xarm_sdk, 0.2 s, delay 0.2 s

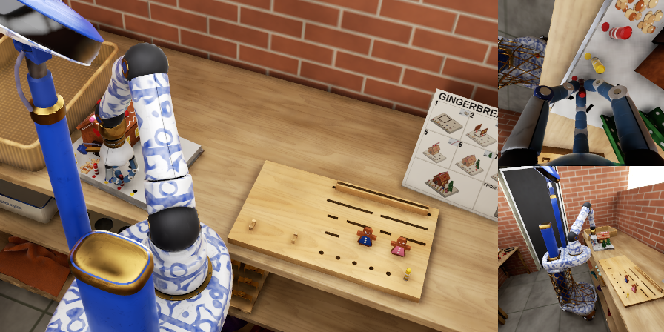R 344 327 858, 3 2 -100, 99 -12 3, 10, tips 0 -11 146, 12 7 147, -12 7 147. Base. Camera -697 -444 2216, 65 24 -72, 38 -92 3
arm.set_servo_cartesian([344.5, 327.4, 858.1, 178.4, -1.2, 83.4])
arm.set_gripper_position(61)
arm.move_thumb(0.0, -11.2, 146.5)
arm.move_index(11.9, 7.1, 146.9)
arm.move_middle(-12.2, 7.0, 147.1)
base.move(0.0, 0.0, 0.0)

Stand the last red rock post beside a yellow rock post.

arm.set_servo_cartesian([344.3, 327.3, 857.8, 178.4, -1.1, 83.4])
arm.set_gripper_position(135)
arm.move_thumb(0.0, -17.8, 146.5)
arm.move_index(17.0, 10.3, 146.9)
arm.move_middle(-17.4, 10.2, 147.1)
base.move(0.0, -0.1, 0.0)
